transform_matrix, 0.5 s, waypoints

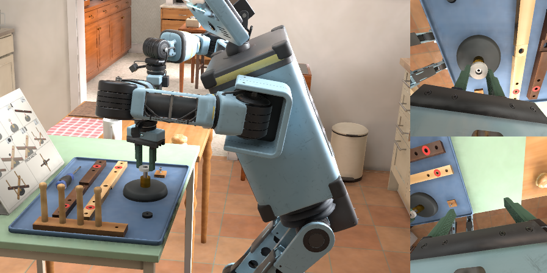R 399 -296 203, 0 0 -100, 0 -100 0, 110. L 375 2 98, 0 0 -100, 92 -38 0, 36. Base. Camera 46 1662 759, 8 -95 -32, -99 -10 4
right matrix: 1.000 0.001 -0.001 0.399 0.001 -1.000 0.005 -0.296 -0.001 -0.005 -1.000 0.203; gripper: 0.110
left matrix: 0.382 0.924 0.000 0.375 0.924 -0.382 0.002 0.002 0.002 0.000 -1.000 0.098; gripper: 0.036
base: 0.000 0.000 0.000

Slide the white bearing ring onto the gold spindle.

left matrix: 0.382 0.924 0.000 0.374 0.924 -0.382 0.003 0.002 0.002 -0.001 -1.000 0.076; gripper: 0.000
